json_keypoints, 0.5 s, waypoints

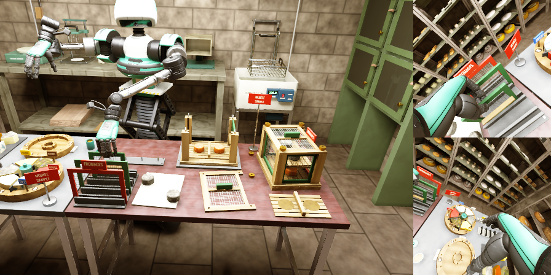R 520 -204 411, 0 0 -100, 100 -1 0, 96, tips 15 -12 123, 21 106 124, 4 106 125, -13 107 122, -28 104 102. L 688 184 162, 0 0 -100, -99 -15 0, 3, tips 15 -37 125, 21 -56 126, 4 -55 125, -13 -52 122, -28 -51 109. Base. Camera 1508 832 766, -85 -24 -47, -28 96 3
{"right": {"points": [520.4, -204.0, 531.1, 462.4, -203.3, 411.2, 578.4, -204.3, 411.1], "thumb": [14.9, -12.0, 123.1], "index": [21.1, 105.6, 124.2], "middle": [3.9, 106.3, 125.3], "ring": [-12.5, 106.7, 121.6], "little": [-28.2, 104.4, 102.2]}, "left": {"points": [687.2, 183.6, 282.3, 676.3, 182.3, 162.3, 699.2, 185.8, 162.4], "thumb": [15.1, -37.0, 124.7], "index": [20.6, -55.6, 125.8], "middle": [3.8, -54.7, 125.0], "ring": [-12.7, -52.0, 122.0], "little": [-27.7, -51.1, 108.9]}, "base": [0.0, 0.0, 0.000]}

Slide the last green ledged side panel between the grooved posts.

{"right": {"points": [520.4, -203.9, 531.2, 462.3, -203.1, 411.2, 578.3, -204.1, 411.1]}, "left": {"points": [681.2, 187.4, 342.6, 671.8, 186.6, 222.5, 691.6, 189.0, 222.6], "thumb": [16.2, -54.0, 118.7], "index": [20.1, -46.0, 122.0], "middle": [4.0, -52.0, 123.8], "ring": [-12.5, -49.1, 121.2], "little": [-27.5, -50.6, 108.7]}, "base": [0.0, -0.2, 0.000]}
